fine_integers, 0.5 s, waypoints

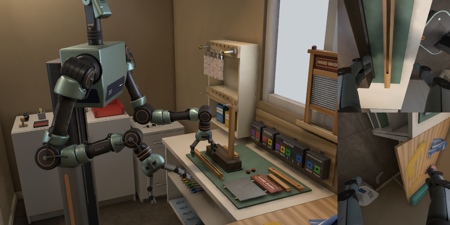R 419 -306 179, 60 -14 -79, 79 24 56, 126, tips 0 -80 142, 12 79 144, -12 79 144. L 485 252 74, -8 15 -99, -86 -50 0, 92, tips 0 52 145, 12 -56 146, -12 -57 147. Base. Camera 629 -1334 803, -19 94 -30, 98 19 -3
41948,-30611,17860,15978,19545,3852,12610,0,-7997,14241,1151,7875,14433,-1152,7875,14433,48488,25161,7444,-26408,15185,2219,9191,0,5222,14544,1151,-5645,14648,-1152,-5713,14656,0,0,0

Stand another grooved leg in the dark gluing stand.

41947,-30613,17856,15976,19546,3846,12610,0,-7962,14307,1151,7913,14416,-1152,7913,14416,49091,25722,7563,-26298,15124,2520,6244,0,4305,14550,1151,-3390,14651,-1151,-3468,14658,-8,0,-1
